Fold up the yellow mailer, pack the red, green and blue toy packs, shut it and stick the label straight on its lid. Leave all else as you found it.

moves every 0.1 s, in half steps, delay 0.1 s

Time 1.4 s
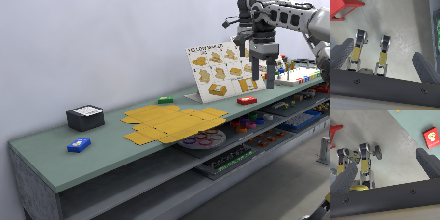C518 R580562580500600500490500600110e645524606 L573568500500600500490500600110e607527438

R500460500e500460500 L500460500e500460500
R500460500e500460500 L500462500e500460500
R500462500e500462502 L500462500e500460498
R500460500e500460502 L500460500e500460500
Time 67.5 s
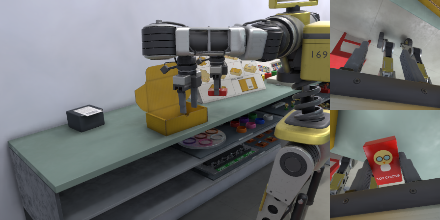C518 R550604601500600500533500594048e613546636 L515594522500600500560500580060e496526454

R402500435500548502500e399506448
R402500435500550502500e405506441
R406500436498548502500 L500500500
R419500446500540502500
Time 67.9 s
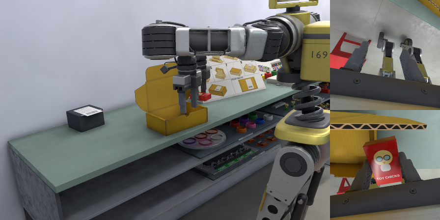C518 R529603587501600500565499576048e590547625 L515594522500600500560500580060e496526454

R438500458500530502500
R465500479500518502500
R489500494
hold
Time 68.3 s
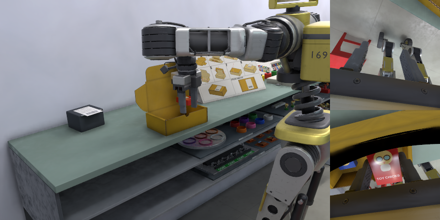C518 R516603577501600500580499559048e578548614 L515594522500600500560500580060e496526454

hold
hold
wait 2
R502500502
hold
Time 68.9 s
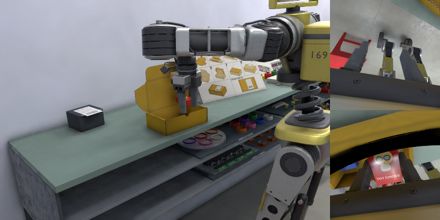C518 R516603578500600500581500559048e578548614 L515594522500600500560500580060e496526454

hold
hold
R498518500
R498538500
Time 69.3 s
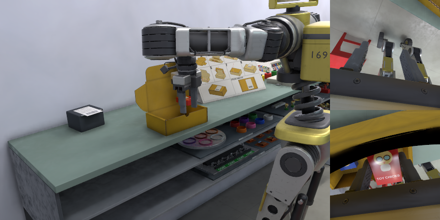C518 R516604578500600500581500559048e578548614 L515594522500600500560500580060e496526454

R500556498
R500564500
R500566500
R500558500e502522491
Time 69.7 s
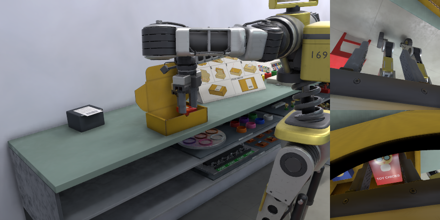C518 R516616578500600500581499559048e578554612 L515594522500600500560500580060e496526454

R502540500
R500520500
R500508500
R500502500500500500510
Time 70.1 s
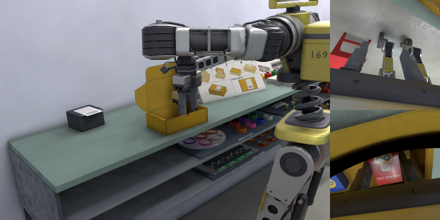C518 R516624578500600500581500559048e579557611 L515594522500600500560500580060e496526454

R500500500500500500508
hold
hold
R500496500
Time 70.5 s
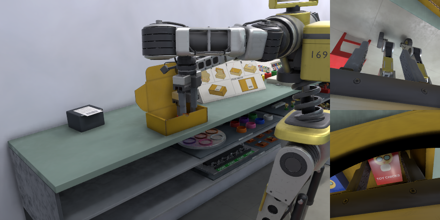C518 R516624578500600500581500559056e579557611 L515594522500600500560500580060e496526454

R500472500
R500444502
R502418502
R511408504
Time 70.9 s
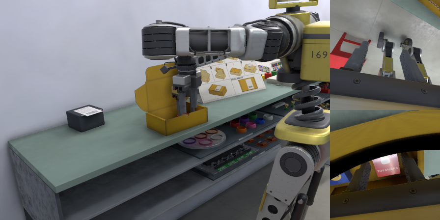C518 R516616578500600500581500559056e579555612 L515594522500600500560500580060e496526454

R542430515500494500500e530464543
R576460531500488500500e556476562
R594478539500486498500
R599484540500486498504
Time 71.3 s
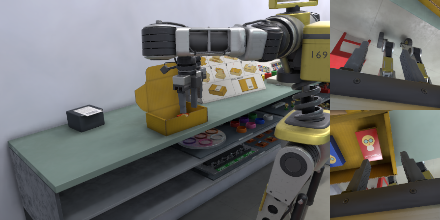C518 R527602582499600501577500564056e585548621 L515594522500600500560500580060e496526454

R600484538500486498500
R600486538500486498500
R601486540500486498500
R601486540500486498500
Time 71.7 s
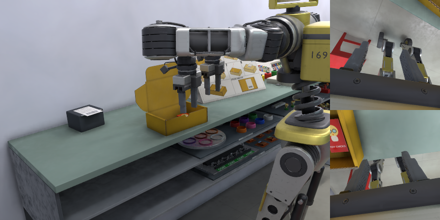C518 R548598591500600501570500571060e603546633 L515594522500600500560500580060e496526454

R601486540500486500500
R596486539500486500500e609476520
R583488533500488498500
R563492525500492498500
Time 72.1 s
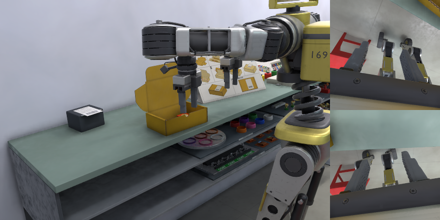C518 R569595599499600501563500578060e627543639 L515594522500600500560500580060e496526454

R535496513500494498500
hold
hold
hold
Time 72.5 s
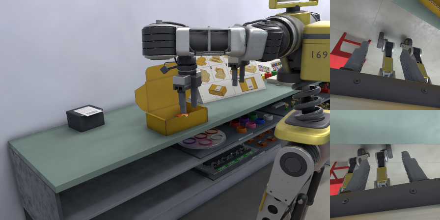C518 R576594602500600500560500580060e637541640 L515594522500600500560500580060e496526454

B500500501
B500500508
B500500522
B500500537
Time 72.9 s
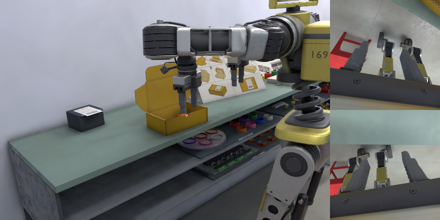C518 R574594601500600500558500581060e636541640 L515594520500600500559500581060e496526453

R498500498 L500500498 B500500551
L500500498 B500500561
L500500498 B500500567
B500500570
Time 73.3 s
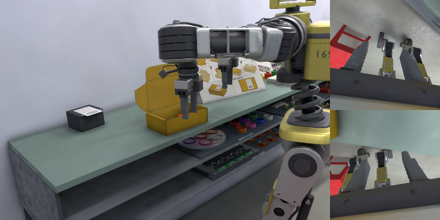C518 R560594594500600500545500590060e617541643 L515594505500600500545500589060e506526437

B500500569
B500500564
B500500556
B500500544
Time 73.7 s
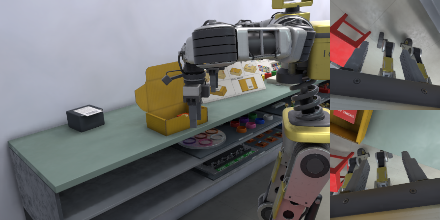C518 R545594583500600501526500597060e590541641 L519594486500600500526500597060e524526417

B500500530
B500500515
R500500502 L498500502
hold
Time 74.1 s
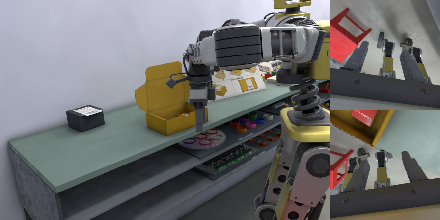C518 R540594577500600501518499598060e578541639 L522594479500600500518500598060e534526409

L500500502
hold
hold
R516498527502486498500
R533494556503472497500
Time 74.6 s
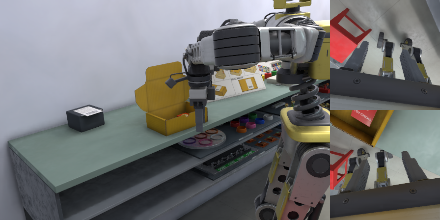C518 R540594578500600500518500598060e578541639 L522594480500600500519500598060e534526410

R548492582503460495500
R550492600503450493500
R523498608505440493500
R488508605507436494500
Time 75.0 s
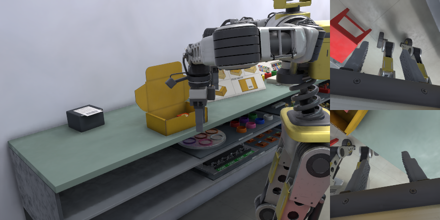C518 R549593594503600503490497599060e598537645 L522594480500600500519500598060e534526410

R449520595507440492500
R422526584505444493500
R409528579505444495500
R406526577507444494540e437506491
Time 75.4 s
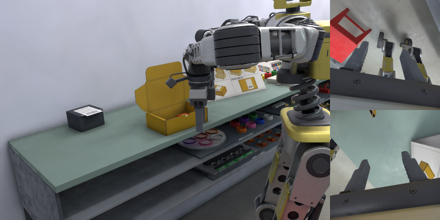C518 R540596615505600508448496585060e601537645 L522594480500600500519500598060e534526410

R406526576507446494500
R404526576505446495500
R406528576505446495500
R406528576505444497500
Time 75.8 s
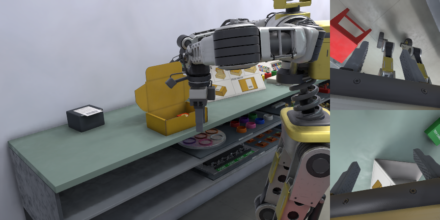C518 R520602632505599513418497557100e587540642 L522594480500600500519500598060e534526410

R403528574505444497500
R407526571507446496500
R419522562507454496500
R436518546505466497500
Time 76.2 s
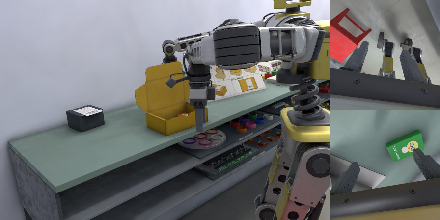C518 R501608649503598518402499520100e570543635 L522594480500600500519500598060e534526410

R462510524502480500500
hold
hold
hold
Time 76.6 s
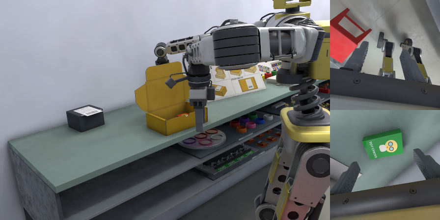C518 R492610656501598520400500504100e561545628 L521594480500600500519500598060e534526410

hold
hold
R498500498
hold
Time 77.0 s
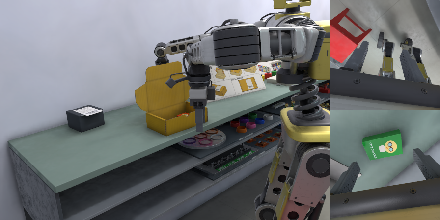C518 R492610655501598520400500504100e561545628 L522594480500600500519500598060e534526410

hold
hold
R500518500
R500538502
R502548502
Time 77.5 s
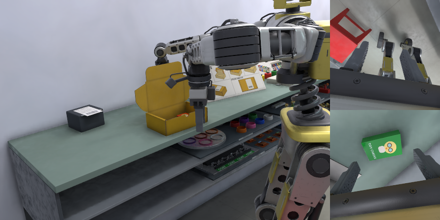C518 R492612655501598520400500504100e561545627 L522594480500600500519500598060e534526410

R500548502500502500500
R500542500
R500532500
R500518500
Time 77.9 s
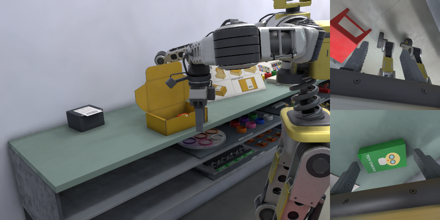C518 R492622656501598520400500505100e559550624 L522594480500600500519500598060e534526410

hold
hold
R502500500502500500493
hold
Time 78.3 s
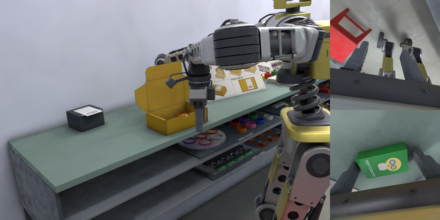C518 R492624655501598520400500505100e558552623 L522594480500600500519500598060e534526410

R500500502500500500493
hold
R500500500500500500493
hold
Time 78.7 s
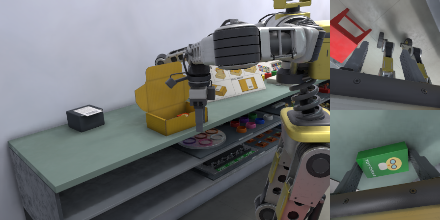C518 R492624656501598521400500505087e558552624 L522594480500600500519500598060e534526410

R500500500500500500493
hold
hold
hold
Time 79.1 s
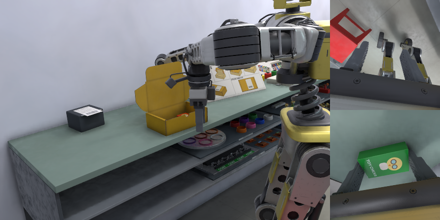C518 R492624656501598521400500505078e558552624 L522594480500600500519500598060e534526410

R500500500500500500493
R500500500500500500504
R500500502
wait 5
R500470500
R505440497e520464528
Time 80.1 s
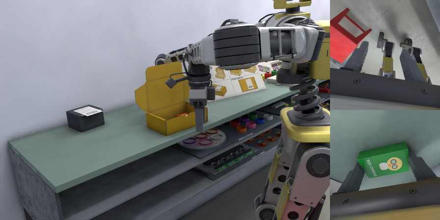C518 R492624656501598521400500505078e558552624 L522594480500600500519500598060e534526410

R526430480500510500500e545454546
R551440460500522500500e560464552
R572452444498530500500
R584462433498536500500
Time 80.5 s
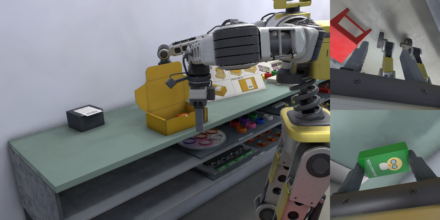C518 R498611652502598521401500512078e567544632 L522594480500600500519500598060e534526410

R591468427498540498500
R592472425498540498500
R594472424500540498500
R594472423500540498500
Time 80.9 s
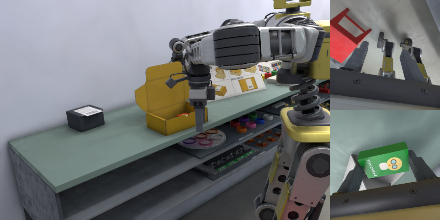C518 R517604636507598519408499539078e583541641 L522594480500600500519500598060e534526410

R587474418498540498500
R580476413498538498500
R574480404500536498500e511488504
R564484398500534498500e494496499
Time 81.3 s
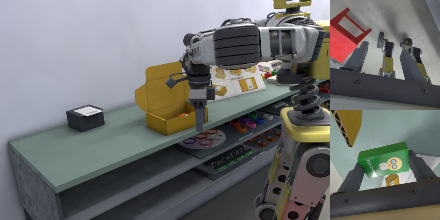C518 R536598619512598516423499564078e592539644 L522594480500600500519500598060e534526410

R536488392498530498500e459508488
R502494387498524498500e421512476
R463500395500514498500e396514463
R431506408500506500500e386516447
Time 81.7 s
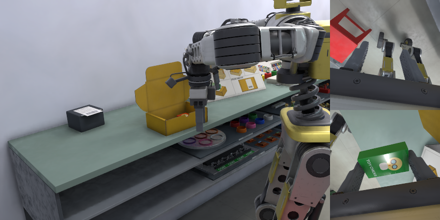C518 R544595596516598513438499579078e584539641 L522594480500600500519500598060e534526410

R411512419498502500500e392518437
R404514426e404512433
R399520438
R395524449
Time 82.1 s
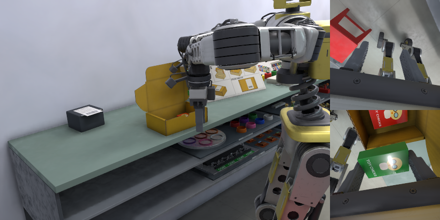C518 R527597578518598513441500581078e561543628 L522594480500600500519500598060e534526410

R406526461
R425522473
R454514485
hold
